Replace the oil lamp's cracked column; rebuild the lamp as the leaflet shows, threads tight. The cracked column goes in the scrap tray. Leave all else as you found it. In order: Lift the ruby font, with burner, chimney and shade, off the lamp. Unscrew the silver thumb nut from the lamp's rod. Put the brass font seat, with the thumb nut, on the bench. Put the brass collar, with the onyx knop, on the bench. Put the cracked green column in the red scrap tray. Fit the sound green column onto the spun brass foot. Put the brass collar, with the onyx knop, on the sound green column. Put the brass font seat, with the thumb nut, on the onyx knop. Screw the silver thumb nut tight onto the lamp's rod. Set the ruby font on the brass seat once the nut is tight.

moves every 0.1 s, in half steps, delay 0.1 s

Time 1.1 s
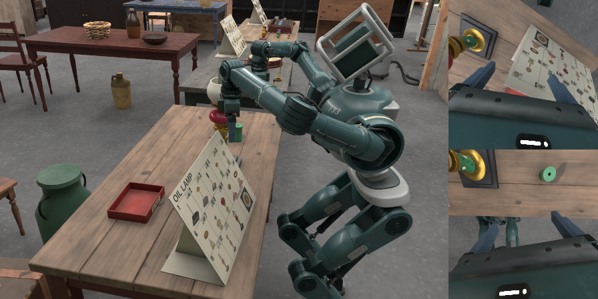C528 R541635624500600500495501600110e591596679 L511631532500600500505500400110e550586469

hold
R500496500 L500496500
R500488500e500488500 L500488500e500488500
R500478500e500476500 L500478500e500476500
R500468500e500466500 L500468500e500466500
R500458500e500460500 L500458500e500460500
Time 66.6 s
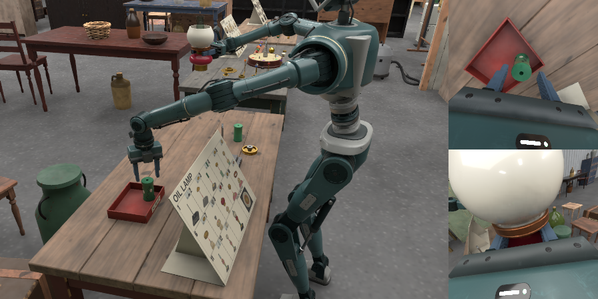C528 R474595670432500426426500568053e581569698 L438672533500600500591500541060e503586509

L532480587
L534498597500502500500
L535506601
L537510600
L537510600
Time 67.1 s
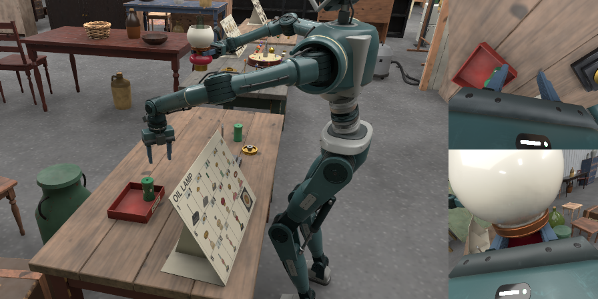C528 R474596670432500426426500568053e581569698 L447671555500600500591500541060e502584513

L538512598
L540512597500502500500e491502555
L544510596
L548506594
L554504591
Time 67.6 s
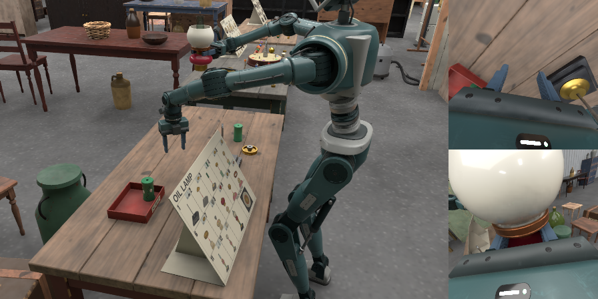C528 R474596670432500426426500568053e581569698 L458674582500600500592500540060e499586527

L555502590500502500500
L559500588
L565498585
L568494582
L571490580
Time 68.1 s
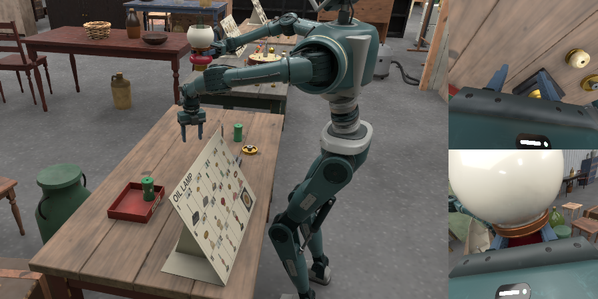C528 R474596670432500426426500568053e581569698 L474674606500600500592500539060e499587542

L573488577501502501500
L576488574e509492556
L579486571
L582484568
L582486565
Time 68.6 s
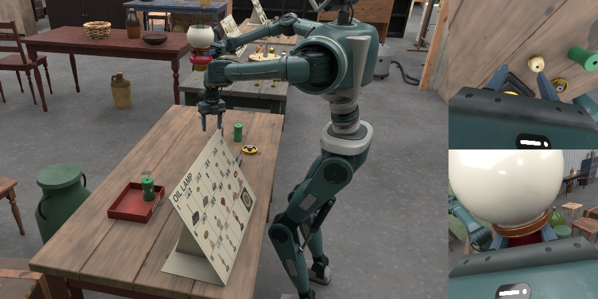C528 R474596670432500426426500568053e581569698 L494671627499600500592501538060e502586556

L582488568500502500500
L582492568
L580496567
L570506560
L557516547
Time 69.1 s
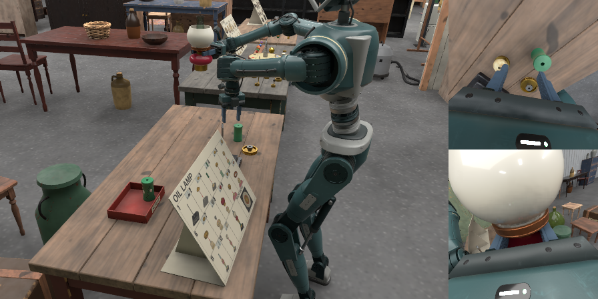C528 R474596670432500426426500568053e581569698 L516669645499600500593501538060e509587573

L533520526
L513518510
L504510501
hold
L500500500
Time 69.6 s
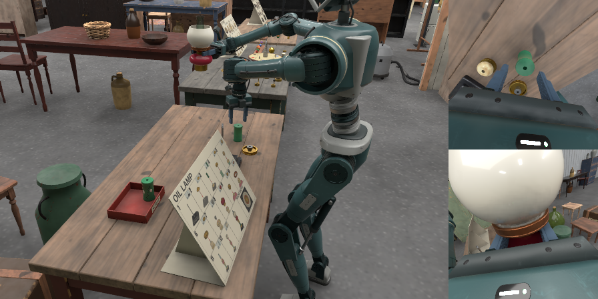C528 R474596670432500426426500568053e581569698 L522673650499600500593501538060e515590580

hold
L500502500500500500496
L504512501
L507526504
L506536503
L503536500
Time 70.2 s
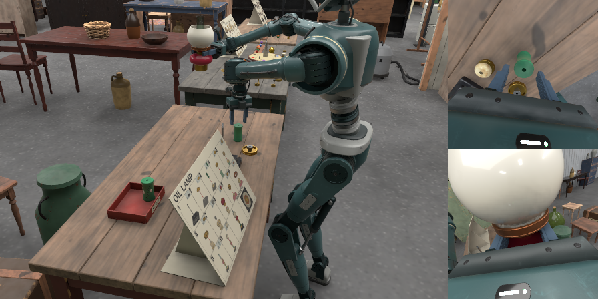C528 R474596670432500426426500568053e581569698 L523676650500600500593500538056e516592581

L501524499
L500508500
hold
hold
L500500500500500500480
hold
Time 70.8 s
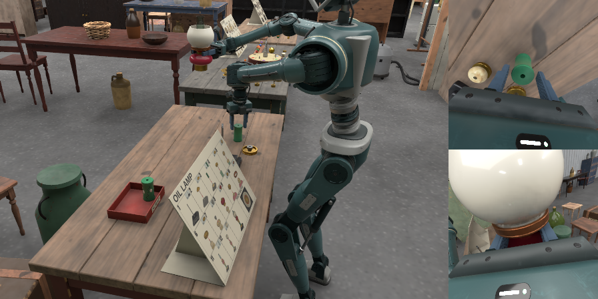C528 R474596670432500426426500568053e581569698 L523681650499600500593501538056e518595582

hold
L501498499
hold
hold
L500496500500500500494
L500486500
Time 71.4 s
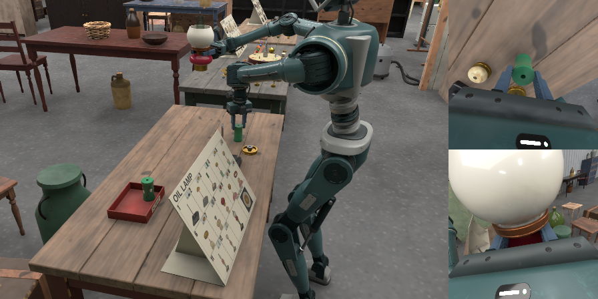C528 R474596670432500426426500568053e581569698 L523681650499600500593501538042e518595582

L500470500
L500442500
L500416500
L501400496
L500396492
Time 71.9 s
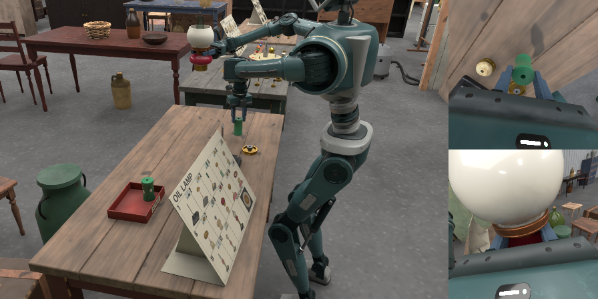C528 R474596670432500426426500568053e581569698 L523670650499600500593501538042e515588580

L498396487
L495398482
L491400472
L490402462e478436459
L486410448
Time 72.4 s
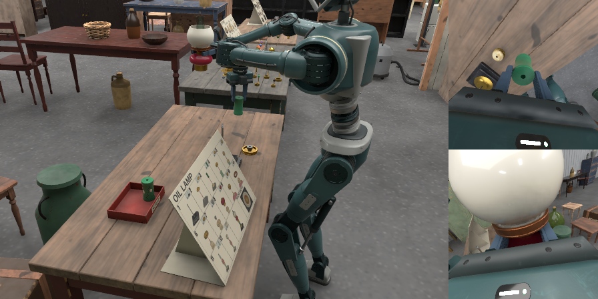C528 R474596670432500426426500568053e581569698 L522642646499600500593501538042e508573574

L482422435
L478438423
L476452413
L473470404
L472486400
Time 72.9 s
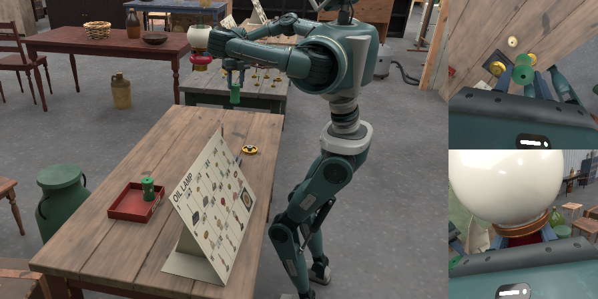C528 R474596670432500426426500568053e581569698 L517623628499600500593500538042e501560555

L470496399499502499500
L470502399
L470506399
L472510400
L476514413
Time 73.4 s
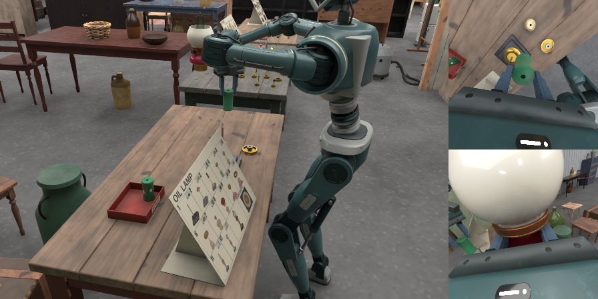C528 R474596670432500426426500568053e581569698 L508622598500600500593500537042e500562521

L482518432e515510433
L489518459e511502460
L496514485
L500508497
hold
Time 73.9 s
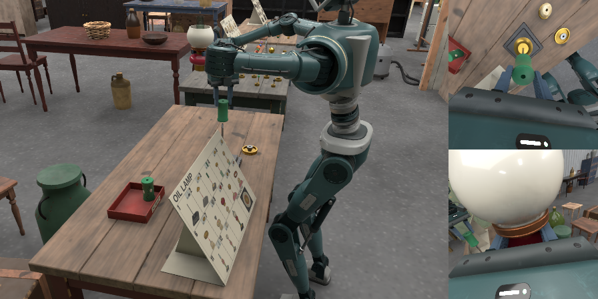C528 R474596670432500426426500568053e581569698 L504626586500600500593500537042e502563511

hold
L501498499
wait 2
L501504499
L501512499
L501516499
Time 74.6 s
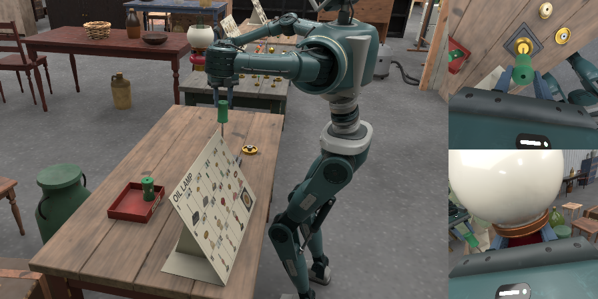C528 R474596670432500426426500568053e581569698 L504627586500600500593500537042e502564511

L500514500
L500514500
L501512499
L501506499
hold
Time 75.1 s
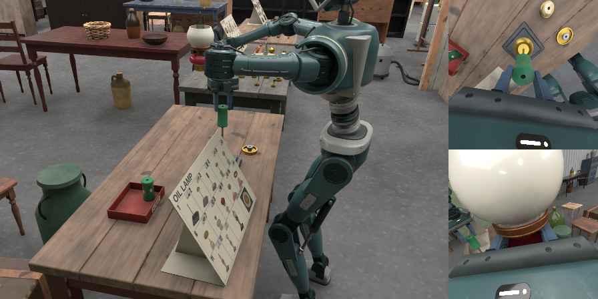C528 R474596670432500426426500568053e581569698 L504632586500600500593500537042e502566511

hold
L500510500
L500526500
L503548500
L501566499
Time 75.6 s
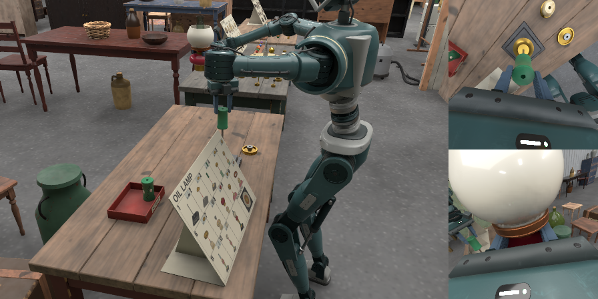C528 R474596670432500426426500568053e581569698 L504635586500600500593500537042e501567512

L500574500
L500576500
L501576501
L500572500e497528514
L500556500
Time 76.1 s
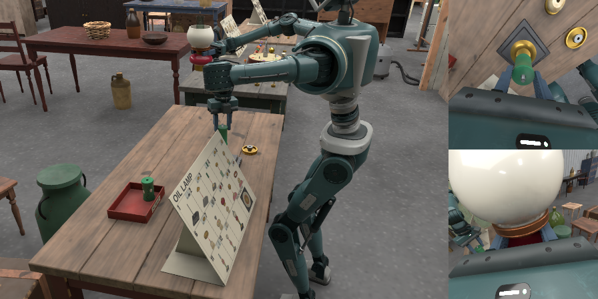C528 R474596670432500426426500568053e581569698 L504655586500600499593500537042e500577515

L500538500
L501524501
L500516500
L500506500
hold
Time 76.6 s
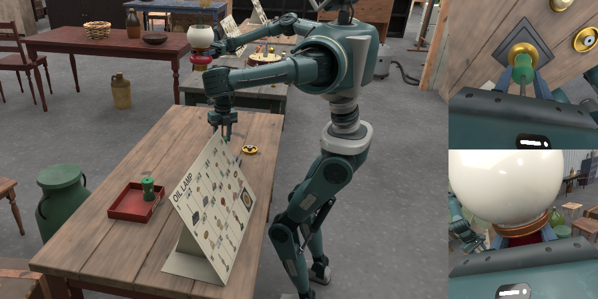C528 R474596670432500426426500568053e581569698 L504666586500600500593500537042e500581517

hold
L500502500500500500524
hold
hold
L501496499
L501484499
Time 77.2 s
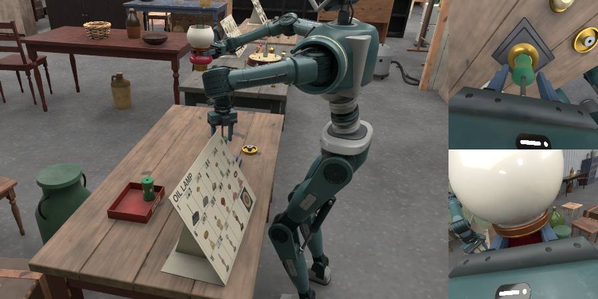C528 R474596670432500426426500568053e581569698 L504666586500600500593500537063e500581517

L501466499
L501438499
L500414500
L502400507
L502404518e499452501
